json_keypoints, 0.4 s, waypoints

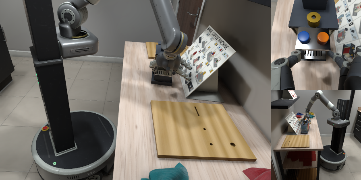R 424 -339 879, 39 48 -78, 78 -62 1, 77, tips 0 -51 176, 30 124 157, 0 49 178, -30 124 157. Base. Camera -188 -994 1329, 46 69 -55, 86 -51 8
{"arm": {"points": [377.3, -396.3, 973.5, 386.6, -308.5, 879.0, 462.2, -368.5, 879.9], "thumb": [0.0, -50.8, 175.9], "index": [30.3, 124.4, 157.1], "middle": [0.0, 49.0, 178.4], "ring": [-30.3, 124.1, 157.4]}, "base": [0.0, 0.0, 0.000]}

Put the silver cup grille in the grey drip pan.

{"arm": {"points": [373.3, -400.5, 980.0, 382.5, -312.6, 885.5, 458.3, -372.8, 886.5], "thumb": [0.0, -51.4, 176.5], "index": [30.3, 125.1, 156.8], "middle": [0.0, 49.7, 178.3], "ring": [-30.3, 124.3, 157.2]}}
